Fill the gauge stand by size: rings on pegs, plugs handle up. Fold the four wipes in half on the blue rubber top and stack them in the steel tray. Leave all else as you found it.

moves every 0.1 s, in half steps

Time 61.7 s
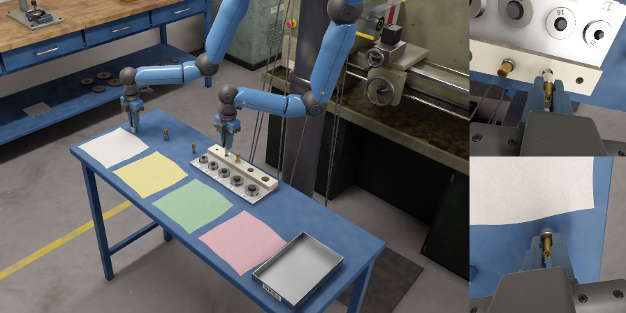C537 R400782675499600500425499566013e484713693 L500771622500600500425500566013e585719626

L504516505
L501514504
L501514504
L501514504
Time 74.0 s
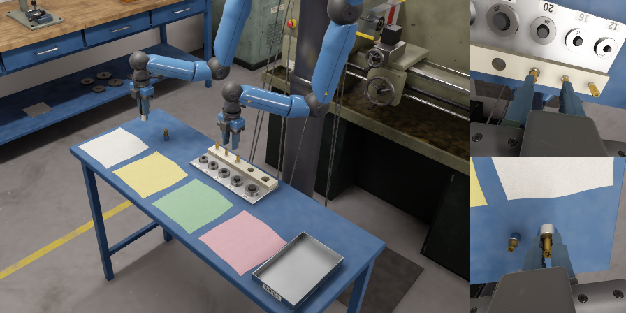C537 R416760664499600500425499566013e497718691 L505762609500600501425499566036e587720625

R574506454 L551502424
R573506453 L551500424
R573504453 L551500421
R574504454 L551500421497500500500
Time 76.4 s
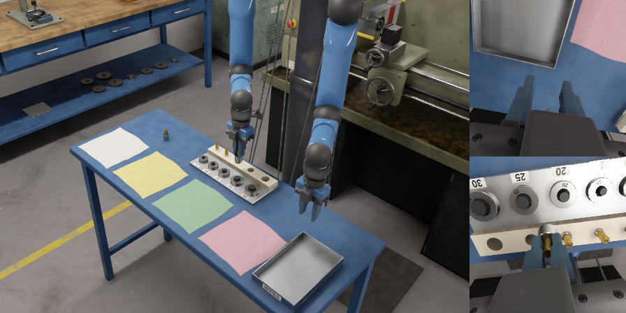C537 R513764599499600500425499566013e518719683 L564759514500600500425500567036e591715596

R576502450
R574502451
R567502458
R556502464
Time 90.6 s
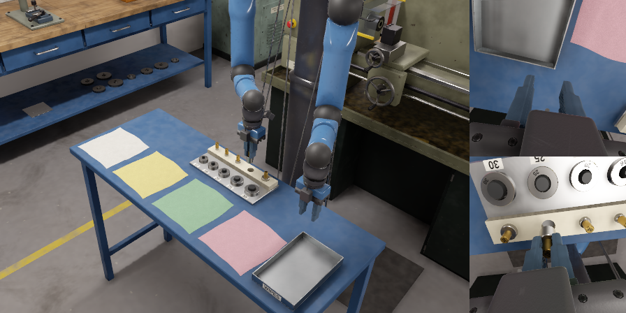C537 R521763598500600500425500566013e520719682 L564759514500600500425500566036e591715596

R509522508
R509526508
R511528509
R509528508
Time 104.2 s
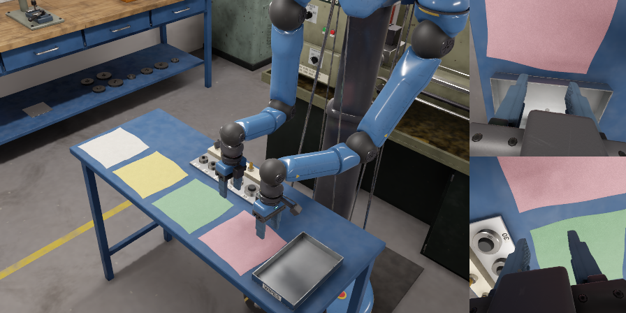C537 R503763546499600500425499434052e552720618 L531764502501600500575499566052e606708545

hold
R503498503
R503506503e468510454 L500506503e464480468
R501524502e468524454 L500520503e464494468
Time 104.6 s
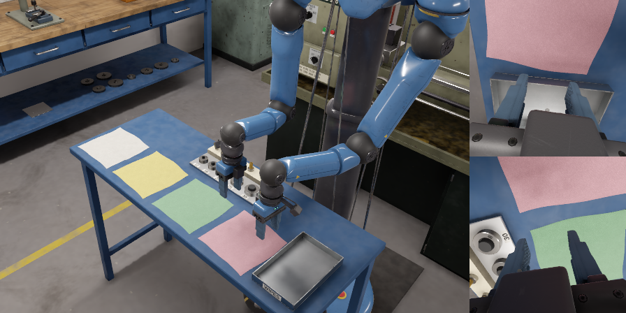C537 R503764546499600500425499434052e552721617 L531766502500600500575500566052e606709545

R501534504e468534454 L501530504e464504468
R501530504e468530454 L500528503e464500468
R500518503e469516455 L500514503e464486468
hold
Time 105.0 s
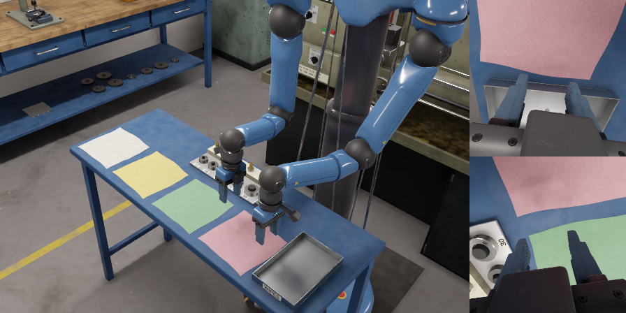C537 R503769546499600500425499434052e552726617 L531771502501600500575499566052e606715545

hold
hold
hold
R500508497
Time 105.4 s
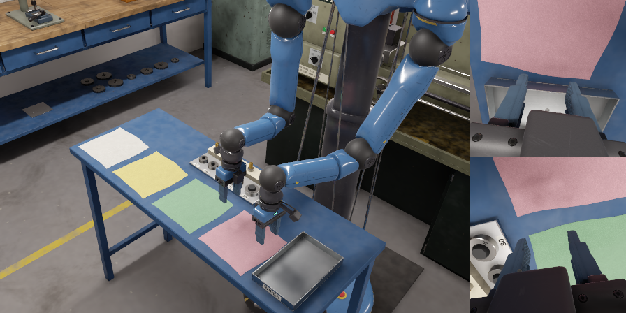C537 R503769546499600500425499434052e552726617 L531770502500600500575500566052e606715545

R499516487 L500500503
R498524473 L496506501
R494532460 L490514501
R493536456 L482524497498500504500
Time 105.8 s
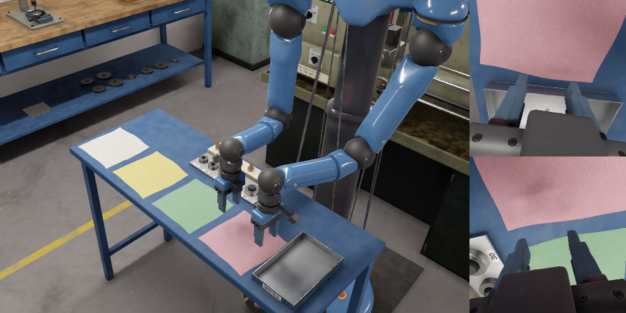C537 R502775539499600500425500434052e549726613 L530773501501600500575499566052e605714544

R493536456 L473530494497500505500
R495536464499500498500 L475528493
R496536474 L479522494497502505500
R499534487 L483514496
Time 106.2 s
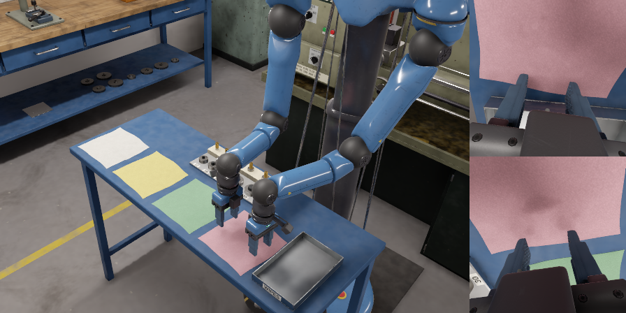C537 R500783531500600500425500434052e545726606 L527782500500600500575500566052e601711543

R502532499 L483508496497500508500
R503528503 L482498495495500510500
R501520504 L481488493
R500514503 L481482493
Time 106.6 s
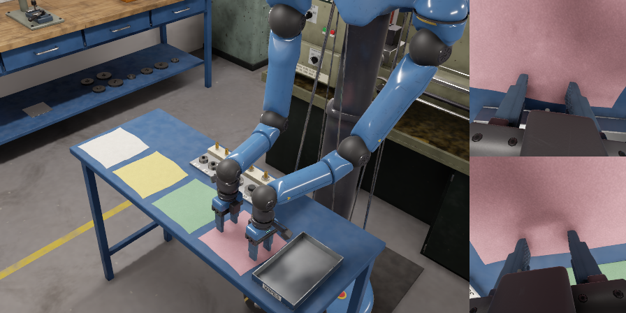C537 R500787531500600500425500434052e545726606 L527788500501600500575499566052e600711542

R501514504 L476478491
R503512503 L475476490494500511500
R503510503 L475474490
R503510503
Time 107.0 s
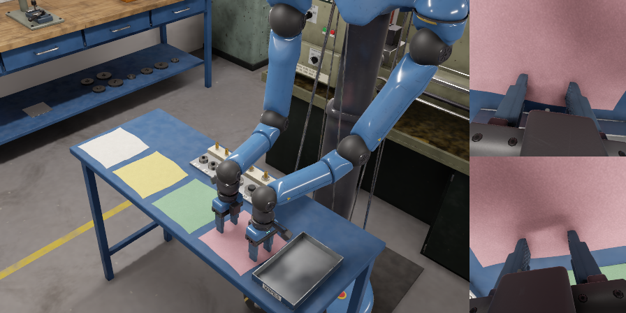C537 R501789531500600499425499434052e544726606 L528789501501600500575499566053e599710542

hold
hold
R497504497 L473480484497500508500
hold
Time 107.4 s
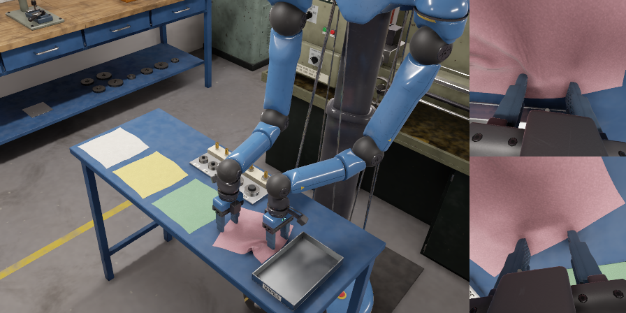C537 R501788531500600499425499434052e544725606 L544788515506600496574498567053e614719552

L381482402502504517500
hold
hold
R497504500 L371478392503504513500
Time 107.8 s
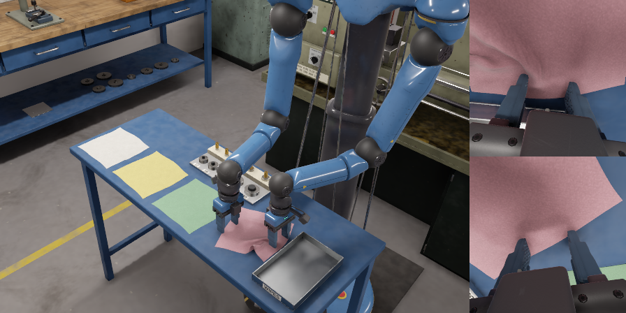C537 R501788531500600500425500434052e545725606 L541789513505600497574498567050e616720553

hold
L418476428
L429476443498500513500
R499504496 L492500494500500503500
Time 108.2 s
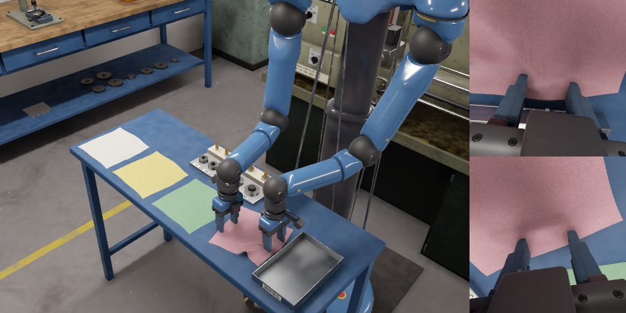C537 R501788531500600499425500434052e544725606 L541788513506600498574497567053e610717549

hold
L444500451503502503500
hold
hold
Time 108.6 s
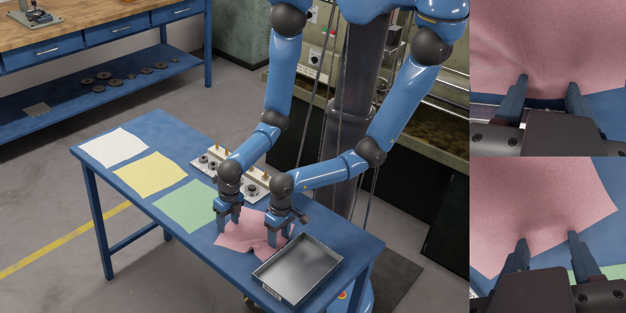C537 R501788531500600500425500434052e545725606 L543789514505600497574499567051e616720553

L441500448506502500500
R498502501 L444500448504502502500
R497502500 L493504498500500500500
R499502498
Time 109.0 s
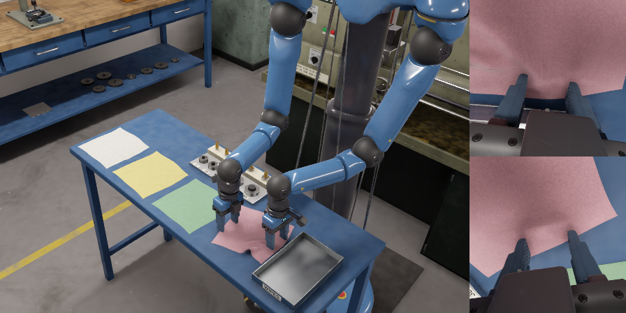C537 R501787531500600499425499434052e545725606 L542788513506600498574497567053e614719552

L500502500
hold
hold
L500504497
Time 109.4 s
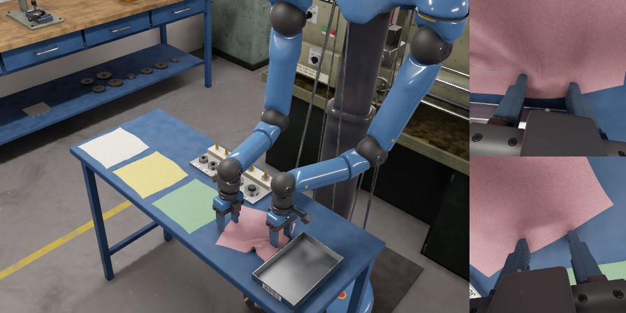C537 R501788531500600499425499434052e545725606 L545789516505600498574498567053e617720553

L499504496502500499500
hold
L483504493
L497504505497500497500
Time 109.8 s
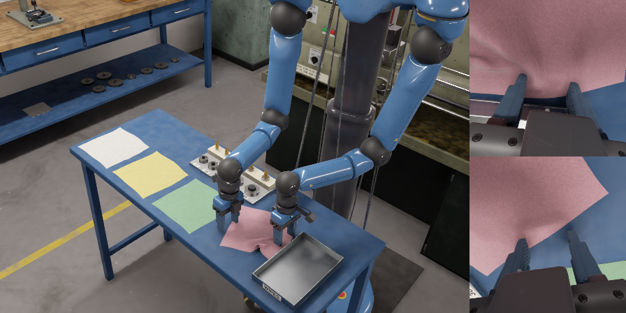C537 R501788532500600499425499434052e545725606 L549789517505600497574499567054e621721555

L494502502
L482502495500500497500
L475502490
L500502497500500500500
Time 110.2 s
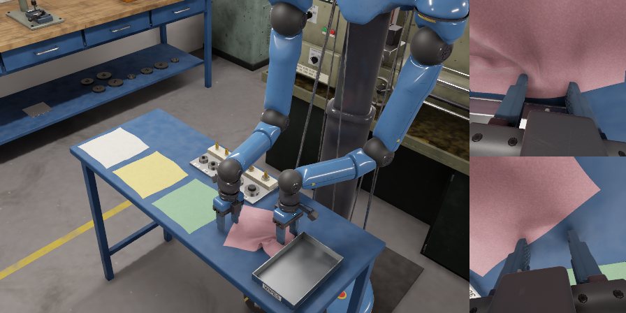C537 R501788531500600499425499434052e545725606 L551789519504600496574499568053e624722557

hold
hold
hold
hold
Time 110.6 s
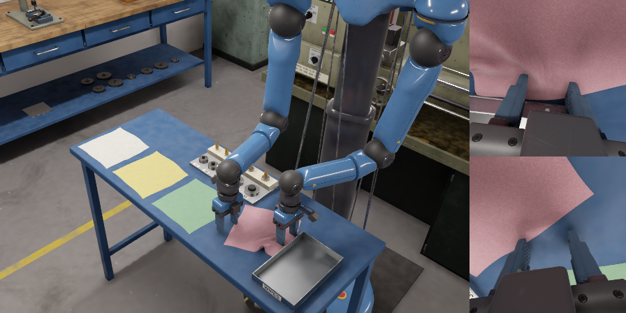C537 R501788530500600500425500434052e545725606 L550789517504600496574500568052e625723557

hold
hold
hold
hold
